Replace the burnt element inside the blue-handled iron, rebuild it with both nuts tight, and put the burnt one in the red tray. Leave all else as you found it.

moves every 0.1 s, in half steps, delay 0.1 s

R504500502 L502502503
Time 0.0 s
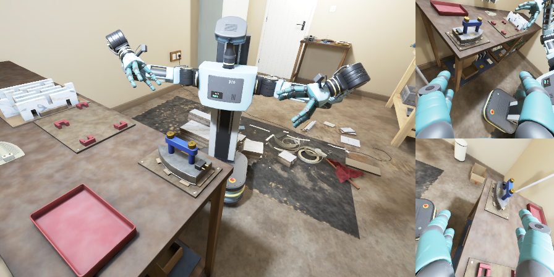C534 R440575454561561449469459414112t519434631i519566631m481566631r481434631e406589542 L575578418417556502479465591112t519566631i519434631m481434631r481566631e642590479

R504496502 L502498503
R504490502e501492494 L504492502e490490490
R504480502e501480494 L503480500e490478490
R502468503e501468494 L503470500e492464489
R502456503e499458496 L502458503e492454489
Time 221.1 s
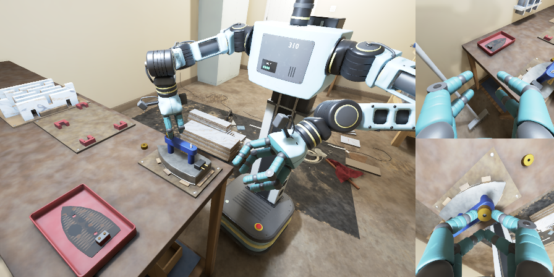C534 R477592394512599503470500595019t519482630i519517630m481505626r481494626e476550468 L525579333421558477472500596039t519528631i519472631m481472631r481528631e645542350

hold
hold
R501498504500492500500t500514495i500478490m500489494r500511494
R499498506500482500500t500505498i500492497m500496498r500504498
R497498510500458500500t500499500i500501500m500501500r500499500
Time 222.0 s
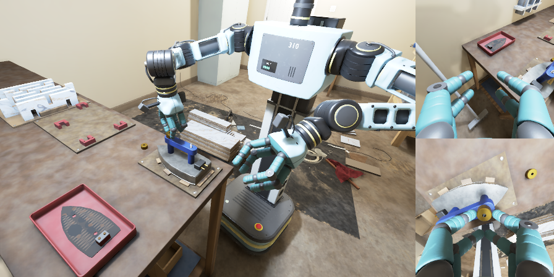C534 R476592395510599508439500579026t519479630i519521630m481507626r481491626e476549467 L525579333421557477472500596039t519528631i519472631m481472631r481528631e645542350

R484498512500364500500i500501500m500510503r500491503e497480500
R481498508500362500500m500511504r500490504e496478498
R481498504500362500500i500501500m500510503r500492503
R482498498500362500500t500499501i500501501m500507502r500494502
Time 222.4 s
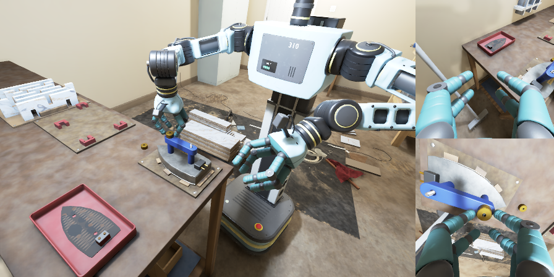C534 R473592397502599512402500522029t519477630i519522630m481514628r481484628e475546467 L525579333421557477472500596039t519528631i519472631m481472631r481528631e645542350

R482498496500362500500i500501501
R484498492500362500500m500503501
R486500488500360500500
R490498485500362500500r500499500e495486506
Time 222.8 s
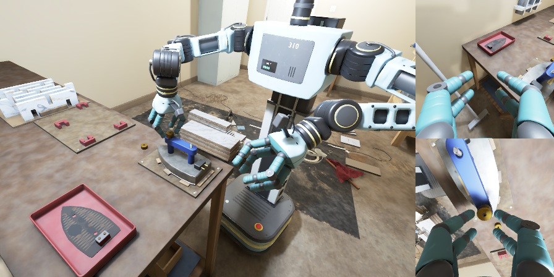C534 R470592396493599510418500443031t519476631i519524631m481523630r481477631e474544468 L525579333421557477472500596039t519528631i519472631m481472631r481528631e645542350

R494498485500362500500e494486509
R498498484500362500500e494488509
R501500484500362500500e495496511
R506500484500362500500e496494508
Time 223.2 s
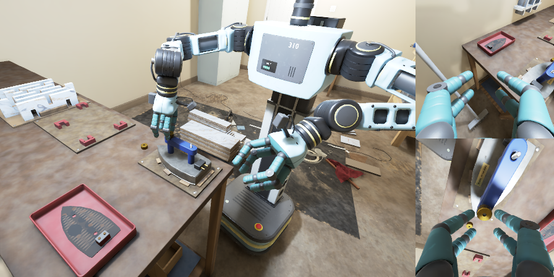C534 R468592393488599500497500400032t519476631i519524631m481524631r481476631e473542469 L525579333421557477472500596039t519528631i519472631m481472631r481528631e645541350

R510498486500362500500
R513498488500360500500
R515498490500362500500
R518500494500362500500
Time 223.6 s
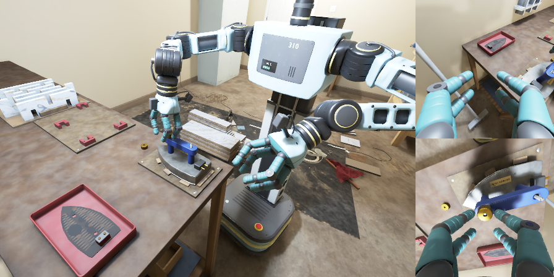C534 R469592390491599493564500423032t519476631i519524631m481524631r481476631e473541471 L525579333421558477472500596039t519528631i519472631m481472631r481528631e645542350

R518500497499362498500
R518498502499362498500
R519498506500362500500e500494497
R520498510498362501500
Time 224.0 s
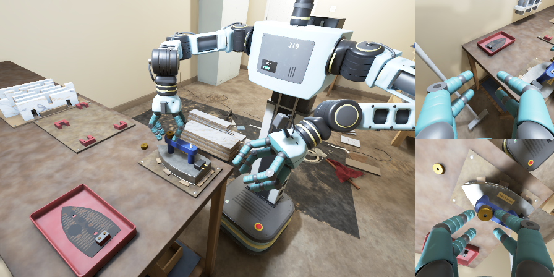C534 R472592388500599488600500495032t519476631i519524631m481524631r481476631e472542472 L525579333421557477472500596039t519528631i519472631m481472631r481528631e645542350

R518498512498360501500
R516498516500360500500
R513500518500368500500
R508500514500408500500
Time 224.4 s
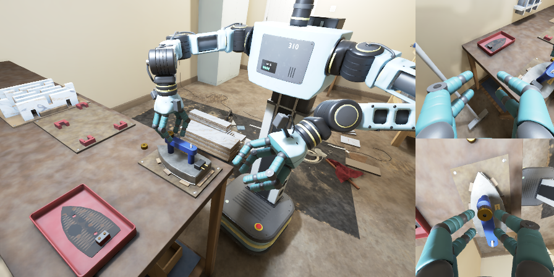C534 R476592390509599492564500577032t519476631i519524631m481524631r481476631e473541471 L525579333421558477472500596039t519528631i519472631m481472631r481528631e645542350

R503500508500452500500
hold
hold
hold
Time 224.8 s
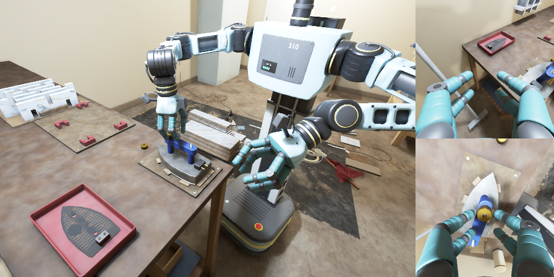C534 R477592391512599497528500596032t519476631i519524631m481524631r481476631e473542470 L525579333421557477472500596039t519528631i519472631m481472631r481528631e645542350

R502498503t500506500i500495500m500495500r500504500
R502498503499502498500
R501498502499504498500t500506500i500495500m500495500r500504500
R500498500499512498500t500501500i500499500m500499500r500502500
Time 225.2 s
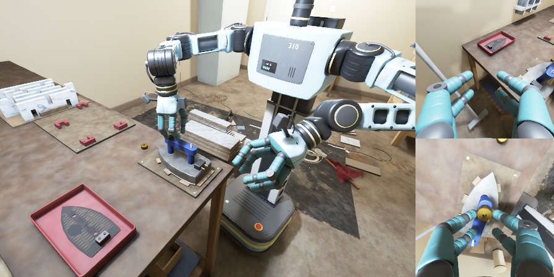C534 R477592391512599497528500596024t519480632i519520631m481520631r481479631e473542470 L525579333421557477472500596039t519528631i519472631m481472631r481528631e645542350

R499498498500538500500t500510496i500485494m500486495r500514495e500496503
R497498495500570500500t500521490i500469484m500471485r500529486
R491498491500602500500t500527486i500461476m500464478r500535479
R489498491500624500500t500524488i500465480m500478486r500522487 L502498503
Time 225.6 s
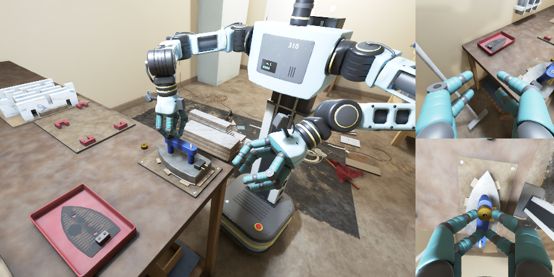C534 R476592390511599494552500585019t519483630i519518630m481505626r481494626e473541470 L525579333421557477472500596039t519528631i519472631m481472631r481528631e645542350

R485498493500634500500t500520491i500469484m500485492r500515492e498500504
R484498494500638500500t500517493i500473487m500489494r500511494e498494501
R482498498500638500500t500516493i500475488m500491495r500509495
R481498501500638500500t500514494i500477489m500492496r500508496
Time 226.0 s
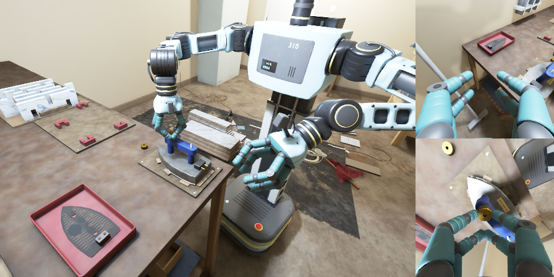C534 R473592388503599488597499523019t519483630i519518631m481505626r481494626e472542472 L525579333421557477472500596039t519528631i519472631m481472631r481528631e645541350

R482498506500638500500t500513495i500478491m500493497r500507497
R483498510500640500500m500494497r500506497
R485498513500640500500e503496490
R487498517500640500500
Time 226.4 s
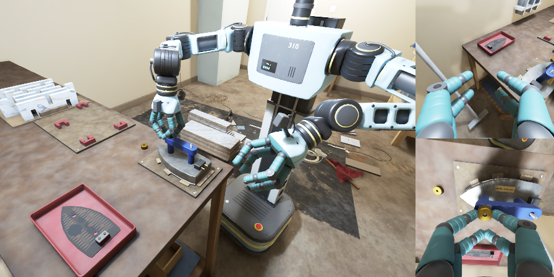C534 R470592389495599489588499453019t519483630i519518631m481506626r481494626e472542472 L525579333421557477472500596039t519528631i519472631m481472631r481528631e645542350

R490498520500638500500i500479491
R494498522500638500500
R498498521500638500500
R501498522500638500500e508506484
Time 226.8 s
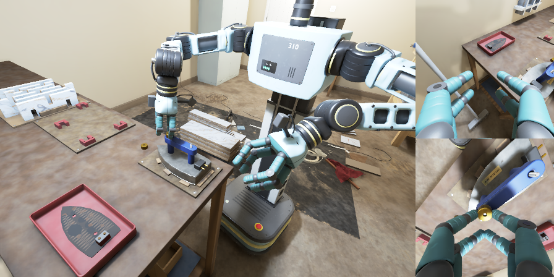C534 R468592392488599498515499401019t519483630i519518631m481506626r481494626e473542470 L525579333421558477472500596039t519528631i519472631m481472631r481528631e645542350

R505498521500638500500e508504484
R510498520500640500500e508506487
R513498518500640500500e507504485
R515498514499640498500
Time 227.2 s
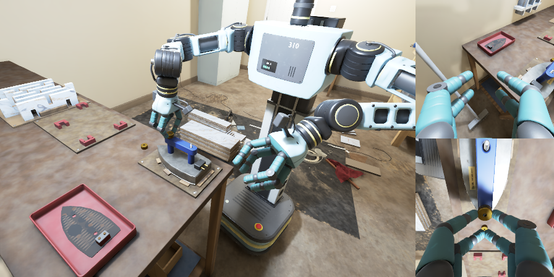C534 R469592395490599506446500416019t519483630i519518631m481506626r481494626e474543468 L525578333421557477472500596039t519528631i519472631m481472631r481528631e645541350

R515498511499638498500
R519498509499638498500
R520498503500638500500
R520498500500640500500
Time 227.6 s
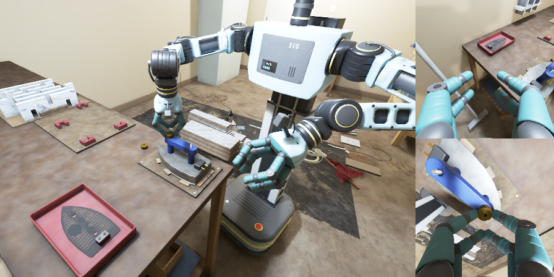C534 R472592397499599511400500493019t519482630i519518631m481506626r481494626e475545467 L525579333421557477472500596039t519528631i519472631m481472631r481528631e645542350

R518498497500640500500e503512498
R517498493500638500500e502510503
R513498491499638498500e500508503
R512498489499632498500
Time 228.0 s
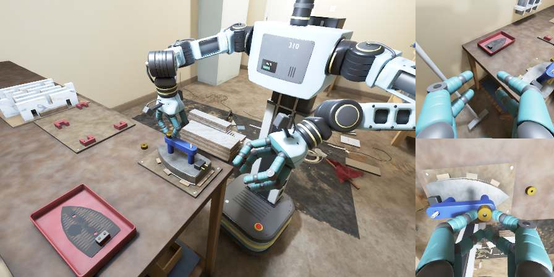C534 R475592396507599509421500561019t519482630i519518631m481506626r481494626e475548467 L525579333421557477472500596039t519528631i519472631m481472631r481528631e645541350

R507498493500594500500t500512495i500480491m500495497r500505497
hold
R501498502500516500500
Rt500516494i500476489m500490495r500510495
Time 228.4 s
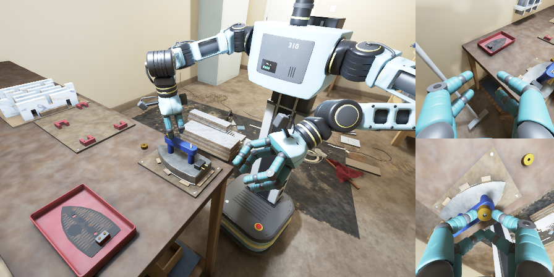C534 R477592394512599504469500595019t519482630i519518630m481506626r481493626e475549468 L525579333421558477472500596039t519528631i519472631m481472631r481528631e645541350

Rt500519492i500471485m500486492r500514492
R500498503500498500500t500515494i500477489m500489494r500511494
R501498504500492500500t500505498i500492497m500497498r500504498
R499498506500482500500t500499500i500501500m500502500r500498500
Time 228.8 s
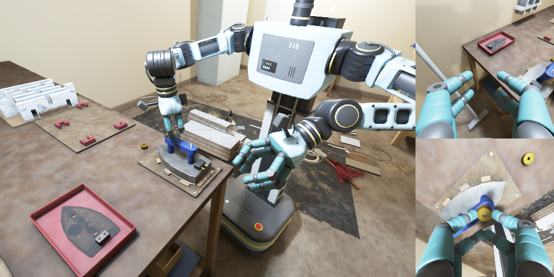C534 R477592394512599504470500595019t519482630i519518630m481505626r481494626e475549468 L525579333421557477472500596039t519528631i519472631m481472631r481528631e645541350

R499498508498460501500t500497500i500503500m500504500r500496500
R495498511498432501500t500496500i500505500m500504501r500495501
R492498516498398501500
R487498517500372500500i500502500m500506501r500495501
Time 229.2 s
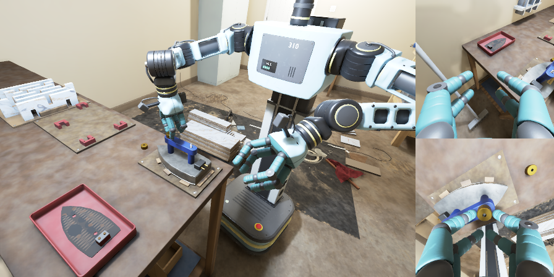C534 R476592395510599506446501584027t519478630i519522630m481509626r481490626e475549468 L525579333421557477472500596039t519528631i519472631m481472631r481528631e645541350

R483498514500358500500m500509503r500492503e498478494
R483498510500352500500i500501500m500511503r500490503
R480500507500352500500t500499500m500509503r500491503
R480500502500350500500m500506502r500494502
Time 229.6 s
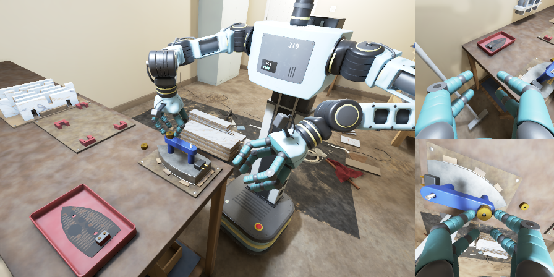C534 R473592397502599511401500516030t519477630i519523631m481518629r481481629e475546467 L525579333421557477472500596039t519528631i519472631m481472631r481528631e645541350

R480500497500350500500m500504501r500496501
R481498491500350500500t500500501r500498501e496484505
R485498489498352501500e493482505
R488498487498352501500
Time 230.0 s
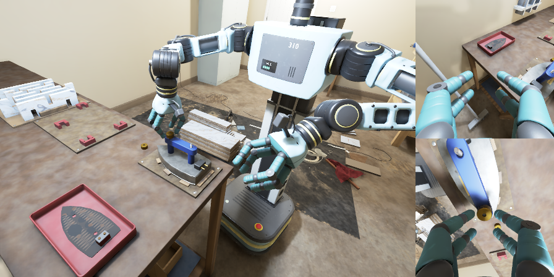C534 R469592396492599509426500433031t519476631i519524631m481523631r481477631e475544467 L525579333421557477472500596039t519528631i519472631m481472631r481528631e645541350

R491498484500352500500
R497500482500350500500
R502498482500350500500
R506498481498350501500e495496511
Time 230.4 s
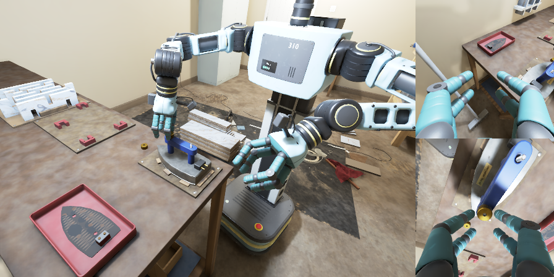C534 R468592393488599501494500400031t519476631i519524631m481523631r481476631e473542469 L525579333421557477472500596039t519528631i519472631m481472631r481528631e645542350

R511498485498350501500e495490506
R513498488498352501500
R516498491500352500500
R520500493500352500500
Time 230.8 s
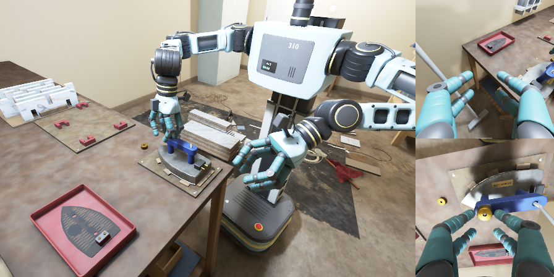C534 R470592389493599490581500441031t519476631i519524631m481523631r481476631e472541471 L525579333421557477472500596039t519528631i519472631m481472631r481528631e645542350

R522500499500350500500
R522500504498350501500
R520498508498350501500e501494494
R520498510498358501500
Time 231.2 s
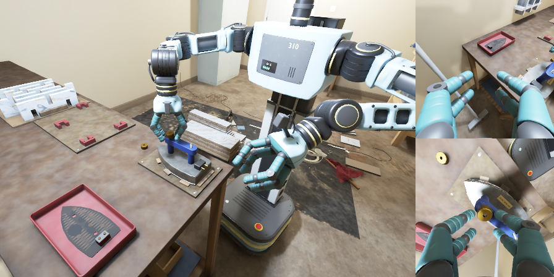C534 R474592388503599488597500526031t519476631i519524631m481523631r481476631e472542472 L525579333421557477472500596039t519528631i519472631m481472631r481528631e645542350

R513498508500400500500
R507500507500448500500
hold
hold
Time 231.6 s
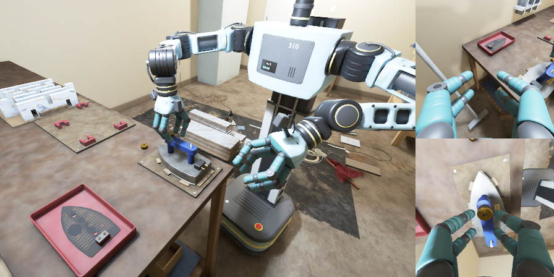C534 R476592389509599491569500573031t519476631i519524631m481523631r481476631e473541471 L525579333421557477472500596039t519528631i519472631m481472631r481528631e645542350

hold
R500498503500502500500t500506500i500496501m500496501r500505500
hold
R500498503500504500500t500506499i500496500m500496500r500505500
R500498503500510500500t500501500i500495500m500495500r500504500
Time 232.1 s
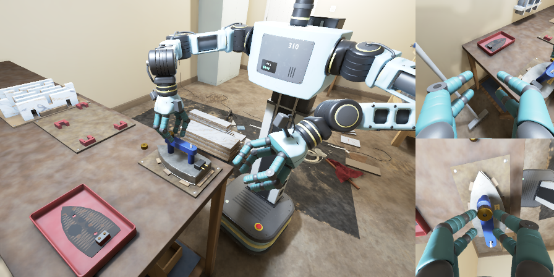C534 R476592389509599491569500573027t519479632i519522631m481522631r481478631e472541471 L525579333421557477472500596039t519528631i519472631m481472631r481528631e645542350

R497498500500538500500t500516493i500477490m500477490r500522490
R493498497500570500500t500530484i500459474m500460474r500540474
R488498497500606500500t500535478i500453464m500458466r500542466
R483498497500630500500t500530483i500458471m500472479r500528479
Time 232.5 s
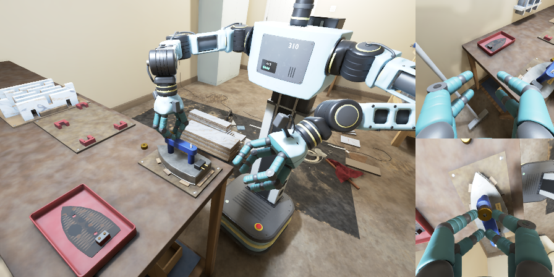C534 R475592389507599490581500558019t519483630i519518631m481505626r481495626e472541471 L525579333421558477472500596039t519528631i519472631m481472631r481528631e645542350

R481498501500644500500t499527485i500461474m500476483r500524483e500498500
R479498505500648500500t499525487i500462476m500477485r500522485e500492497
R480496510500650500500i500464478m500479486r500521486
R482498513500650500500t500524488
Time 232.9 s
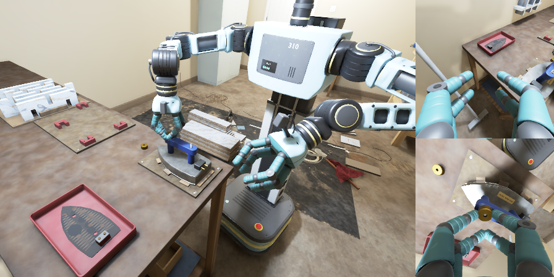C534 R472592388500599488600500493018t518484630i519518631m481505626r481495626e472541472 L525579333421557477472500596039t519528631i519472631m481472631r481528631e645542351

R484498516500650500500i500465479m500480487r500520487
R488498518500648500500
R492496520501648502500t501523489i500465480r500519488e507498485
R496496522501648502500
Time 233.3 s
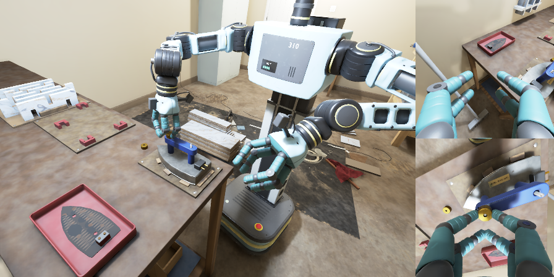C534 R469593391490599494548499412018t518484630i519518631m481505626r481495626e473542471 L525579333421557477472500596039t519528631i519472631m481472631r481528631e645541350

R502496523500650500500i500466480m500481488
R505498524500650500500
R510498520500650500500t499522489
R513498518500650500500r500518489e508508487
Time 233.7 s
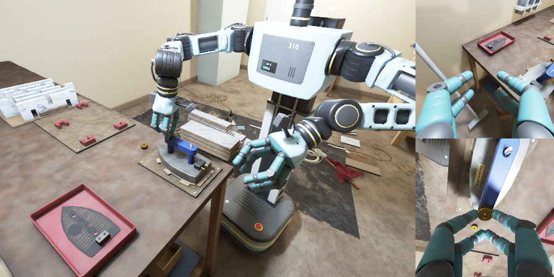C534 R468592394488599503473500404018t519483630i519518631m481505626r481495626e474543469 L525579333421558477472500596039t519528631i519472631m481472631r481528631e645542350

R516498516500650500500e506504488
R518498512500650500500t501524488i500465479m500480487r500520487
R520496508500650500500t501525488i499464478m500478486r500521486
R520496503500642500500t501526487i499464477m500478485r500522485
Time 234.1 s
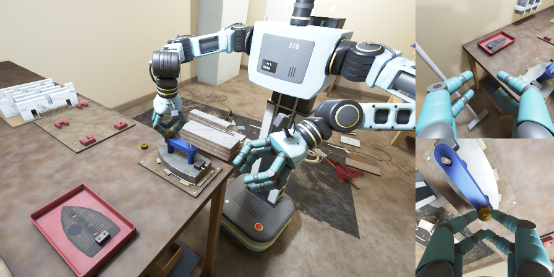C534 R471593397496599511404500471019t518483630i519518630m481505626r481495626e475544467 L525579333421557477472500596039t519528631i519472631m481472631r481528631e645541350

R514498502499602498500i499464477
Ri499464477
Ri499464478
R501496509500504500500
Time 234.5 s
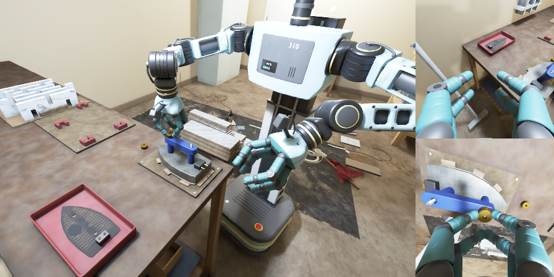C534 R474592396504599511406500534018t518483630i519517630m481505626r481495626e475547467 L525579333421558477472500596039t519528631i519472631m481472631r481528631e645541350

hold
R501498509t500520491i499472485m500483489r500517489
Rt500507498i500490496m500494497r500506497
Rt500499500i500501500m500501500r500499500
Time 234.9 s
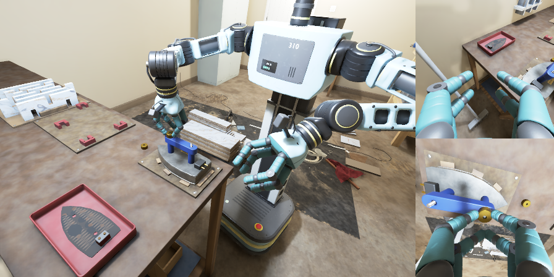C534 R474592396504599511407500536018t518483630i519517630m481505626r481495626e475547467 L525579333421557477472500596039t519528631i519472631m481472631r481528631e645541351

Rt500497500i500503500m500503500r500497500
Rt500496500i500504500m500504500r500495500
R501498504t500493500i500508500m500513503r500487503
Rt500492500i500505500m500514504r500485504
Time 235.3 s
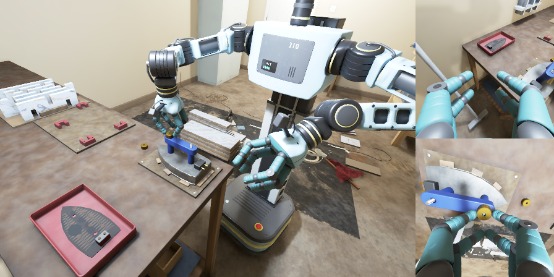C534 R474592397504599511407500536025t518479631i519520630m481508626r481492626e475547467 L525578333421557477472500596039t519528631i519472631m481472631r481528631e645541350

Rt500496501m500513504r500487504
Rt500500501m500509502r500492502
Rt500502500r500495501
R502498503i500501501
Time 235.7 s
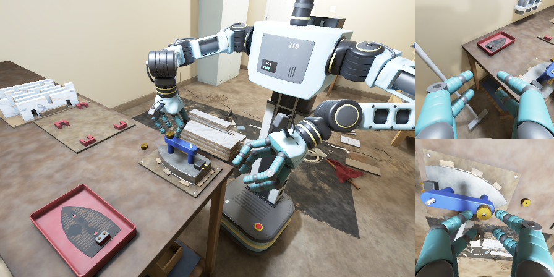C534 R474592397504599511407500536036t518473631i519525630m481523630r481477630e475547467 L525579333421558477472500596039t519528631i519472631m481472631r481528631e645541350

R502486503
R498472504500496500500
R479462512500468500500
R459464522500436500500
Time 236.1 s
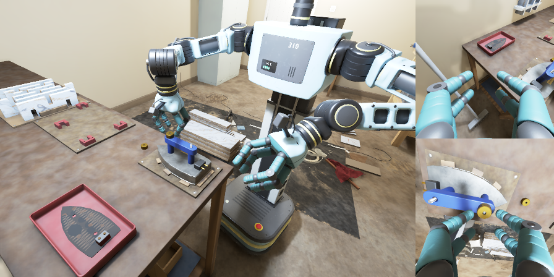C534 R474590397504599511407500536036t518474631i519526631m481525631r481475631e475546467 L525579333421557477472500596039t519528631i519472631m481472631r481528631e645541350

R439476531500406500500
R426490538500388500500e483480532
R423502540500378500500e482484540
R423508540500374500500e481484543
